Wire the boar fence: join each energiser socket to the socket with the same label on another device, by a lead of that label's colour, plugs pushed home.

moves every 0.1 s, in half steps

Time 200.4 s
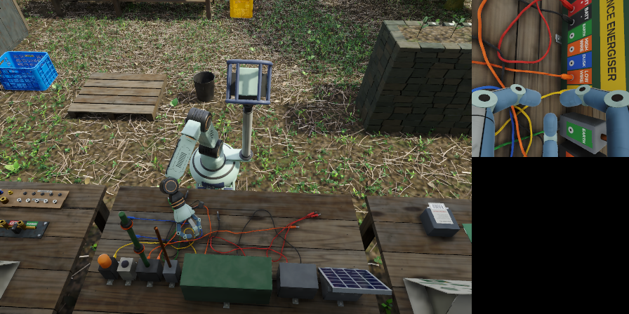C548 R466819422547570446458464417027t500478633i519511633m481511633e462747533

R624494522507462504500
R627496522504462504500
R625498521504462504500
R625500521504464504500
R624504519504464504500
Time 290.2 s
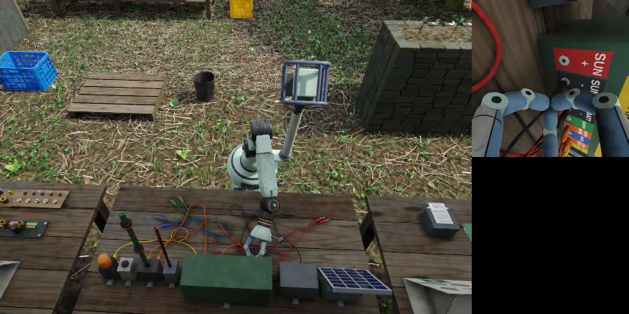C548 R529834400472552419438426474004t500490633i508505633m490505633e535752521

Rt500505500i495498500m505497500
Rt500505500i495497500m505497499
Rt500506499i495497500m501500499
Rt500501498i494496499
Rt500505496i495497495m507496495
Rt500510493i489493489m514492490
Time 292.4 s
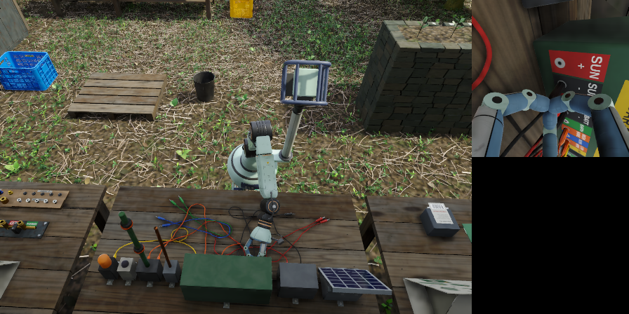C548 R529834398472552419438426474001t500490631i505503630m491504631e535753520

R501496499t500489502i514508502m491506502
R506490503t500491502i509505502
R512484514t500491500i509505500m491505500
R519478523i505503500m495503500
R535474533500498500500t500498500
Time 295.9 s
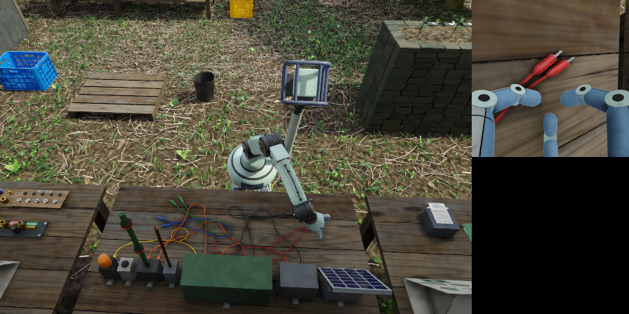C548 R609837444546586522576474441028t500478633i519511632m481511633e548763509

hold
R500500500500500500500
hold
R503498500
R514490508500508500500
R529482519500516500500
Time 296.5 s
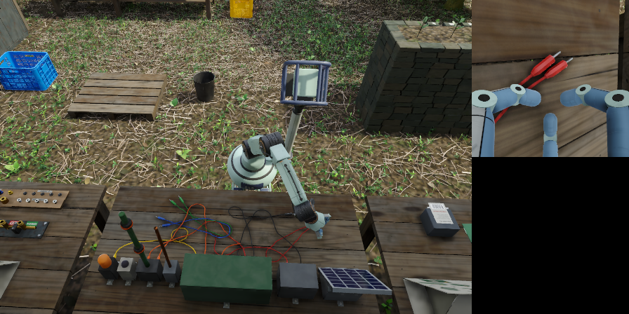C548 R611837445547586521575474439028t500478633i519511632m481511633e548762509

R541476530501528499500
R545474534501540499500
R544480532500544500500
R538488527500542500500
R528500520500536500500
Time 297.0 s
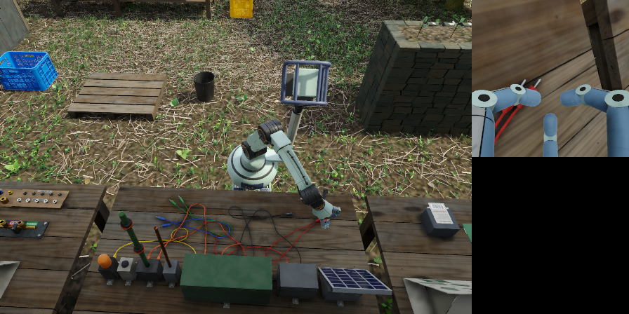C548 R622832453551586504550474417028t500478633i519511632m481511633e547753522

R518510513500528500500
R510516507501518499500
R504520504500510500500
R501526501
R500532500
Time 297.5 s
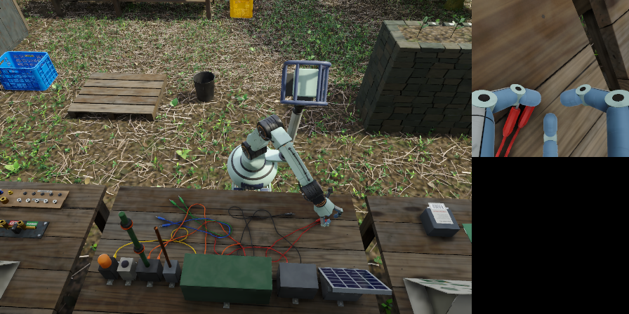C548 R624836455551586496537474411028t500478633i519511632m481511633e547751524

R500532497
R501526499
R501520490
R503512479
R506506467
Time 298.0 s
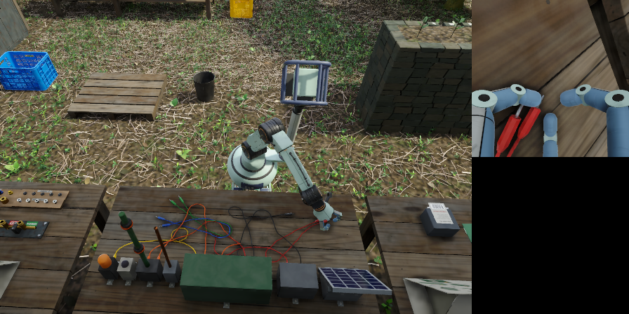C548 R625842453551586497537474411028t500479632i519511632m481511633e549754521

R507506457500500500500
R508506453
R508504453
R508504453
R507504454t500499501
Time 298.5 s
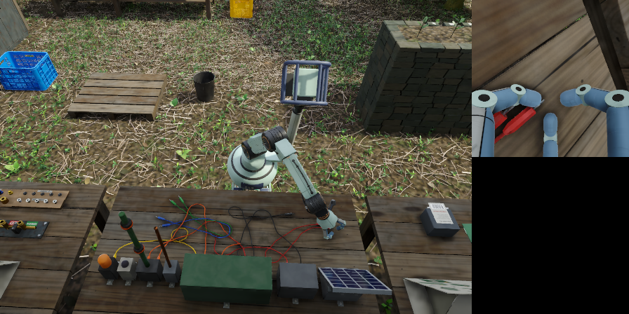C548 R627842441551586497537475410027t500479632i519511632m481511632e552760513

R500496470
R491486489t500498501
R465478503t500499500
R441474511500502500500
R437482515t500501499
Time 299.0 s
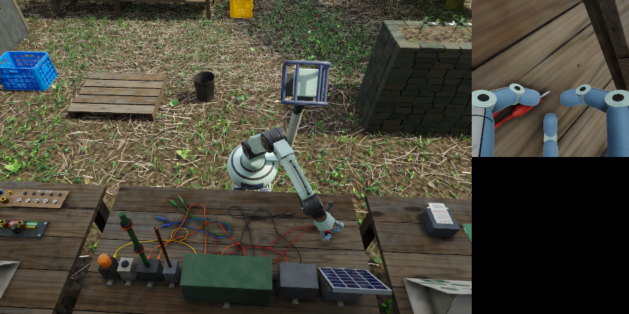C548 R621838438551586496536475410029t500477633i519511632m481511633e549759514

R443492515500502500500t500501500
R454498512
R468498508
R483500503
hold
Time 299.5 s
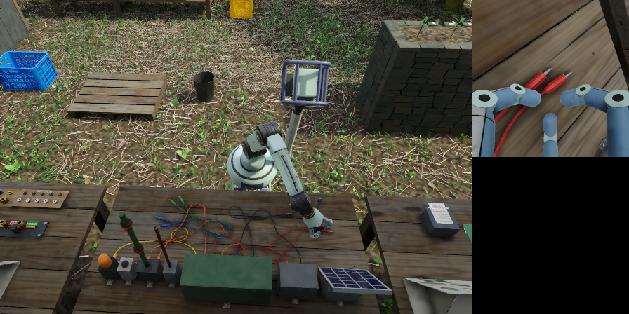C548 R610837440552586496535474410028t500478633i519511632m481511633e544755518

hold
hold
R502500513500498500500t500501499i499499499m502499499
R504502525500496500500t500503498i496498498m504497498
R507506531500492500500t500501499i499499499m501499499
R507512528499490501500t500503499i497498499m503498498
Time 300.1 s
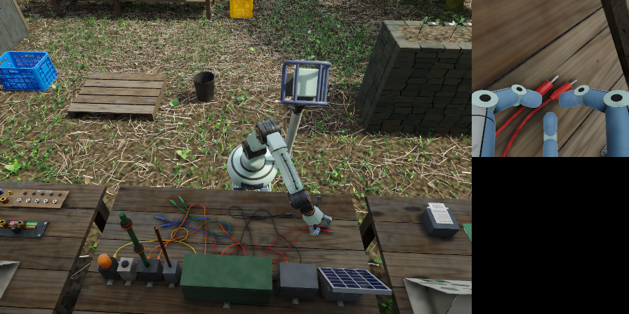C548 R610838445552586498538475411023t500480631i517510631m483509631e544753520

R503516517t500502501i499499501m501499501
R500518508500498500500t500501500i499499500m502499500
R500512506503496500500t500501501i499500501m500500501
R500506506501494501500t500501499i498499499m502499499
R502502507500494500500t500499501i501501501m499501501
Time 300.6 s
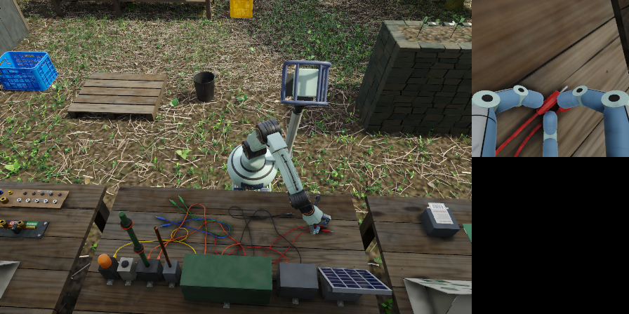C548 R611841448551586500543475413020t500482632i516509632m485509632e544754520

R500500508500494500500t500502499i498499499m503498499
R500502503t500500501i500500501m499500501
R500504497500500500500i500500501
R500508497500502500500m499501501
R500508497500504500500t500505501i496498501m504498501
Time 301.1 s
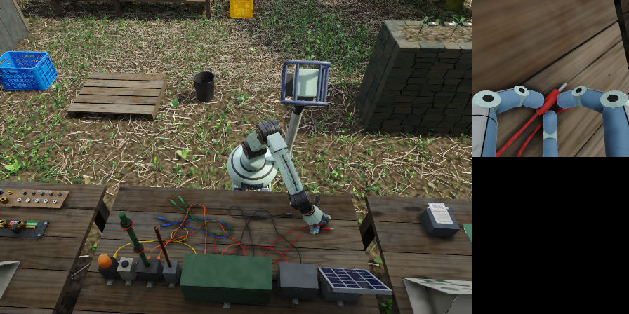C548 R611842449551586501545475414019t500482632i515509632m485508632e544754520

R500510497t500505500
R501514499t500505500i496497500
R500516500t500501499i498499499m500499500
Rt500503498i494497497m503497498
R501516499t500503498i493496496m504497497
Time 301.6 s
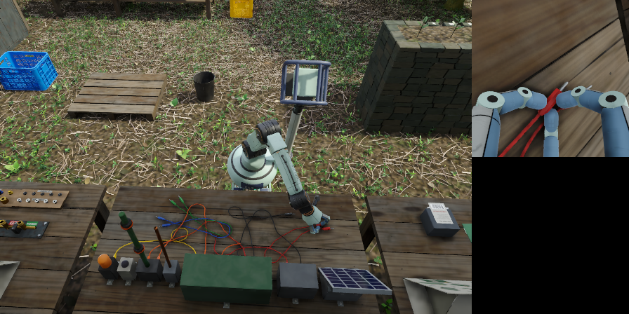C548 R611843449551586500543475413014t500486633i514509633m488508632e544754520

hold
Ri495497498
Rt500503498m504496497
R501506499t500504498i496498499m505495497
R501496499
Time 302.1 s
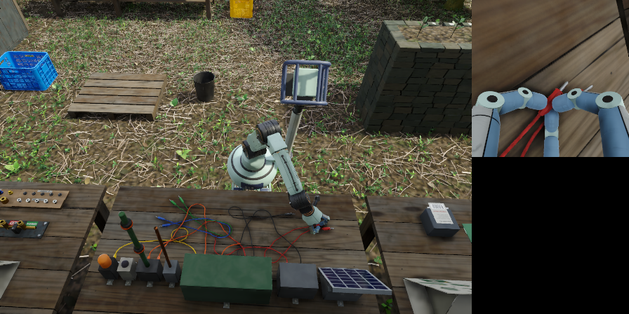C548 R610843448551586501543475413010t500486632i510506629m489508632e544754520

R503484500t500505497i496497499m506495496
R501476501t500506497i496497499m507494495
R500468500t500505497i498499500m505495496
R500464500
R500466500
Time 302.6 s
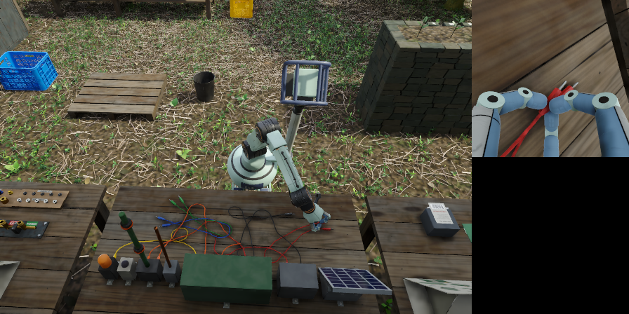C548 R611836448551586501543475413007t500486633i507504628m489508633e544752522

R500472500
R500484500
hold
hold
R490482496499506499500m506495495
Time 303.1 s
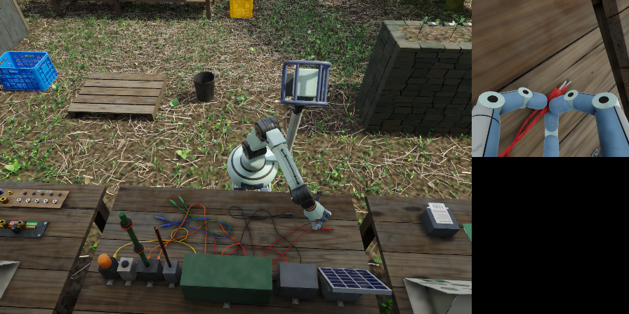C548 R611832448551586501543475413007t500486633i507504628m489508633e543752523

R477466490499514499500t500506496i498499500
R464462483496526499500
R454468479494538497500
R442476477493546499500m507494495
R434482471493550499500m507494494
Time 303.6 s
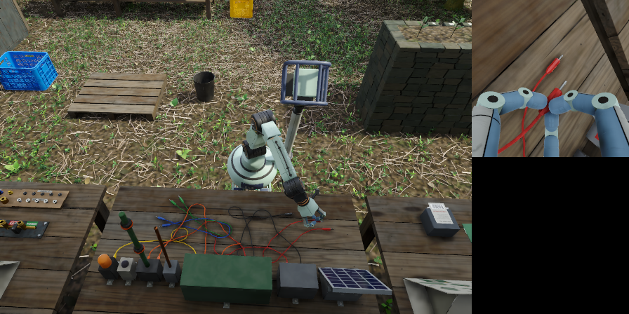C548 R600824443550585483517471406007t500487633i506504628m489508633e538747532

R428486466492552500500t500507495i497499499m508493493
R421490462492552500500t500508495i497498499m509493493
R416494461492550500500m510493492
R412500460492552503500t500508494
R413504458493552505500m510492491
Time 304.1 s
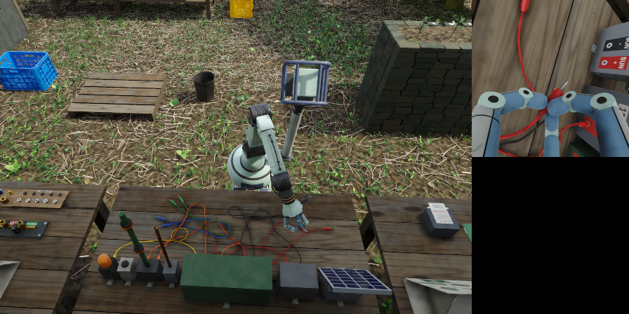C548 R578822431535582456472464411005t500487633i504502627m489508633e534744539

R413506455493550505500
R415510454492550506500
R420514454492550506500i500500502m509491491
R430514457493546505500
R436516460495542506500
